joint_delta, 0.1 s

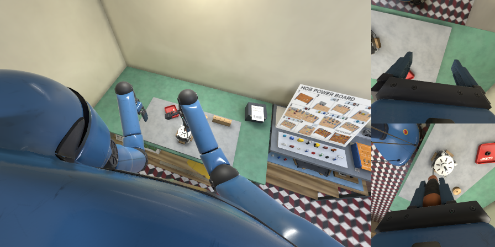R joints -48 31 77 0 -109 88, 434 180 221, 0 -1 -100, 64 77 -1, 30. L joints 40 11 99 0 -110 -34, 400 479 166, 0 0 -100, -10 99 0, 94. Torso joints 803. Base. Head 25 60. Camera 89 28 912, 45 21 -87, 43 -90 0

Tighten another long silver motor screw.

R501498497500509789494 L500501498500500500500 B500500500 E499500
